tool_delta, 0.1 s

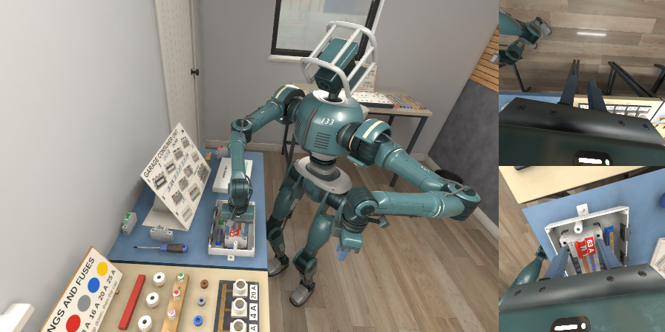R 2 761 651, 0 100 1, -100 0 2, 54. L 314 651 493, 1 100 0, -19 0 -98, 22. Base. Camera 847, 4 58 81, 100 -6 0

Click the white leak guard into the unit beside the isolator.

R496500465501499500507 L500500500 B500500500
